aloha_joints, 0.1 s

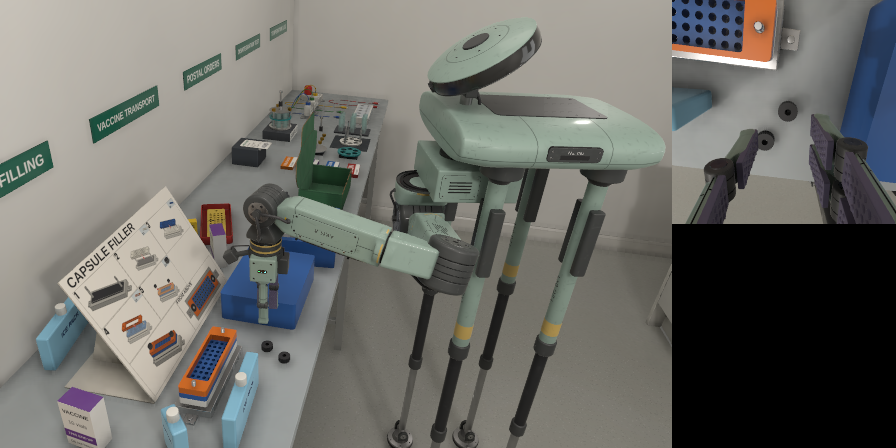R joints -89 103 76 110 73 98 -16, 604 237 120, 1 1 -100, -14 -99 -1, 42. Torso joints 615. Base. Camera 585 1128 820, -12 -87 -48, -99 10 6
[-1.557, 1.803, 1.326, 1.926, 1.279, 1.712, -0.276, 0.35, 0.615, 0.000, 0.000, 0.000]

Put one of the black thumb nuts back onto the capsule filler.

[-1.561, 1.775, 1.338, 1.950, 1.296, 1.710, -0.176, 0.35, 0.615, 0.000, 0.000, 0.000]
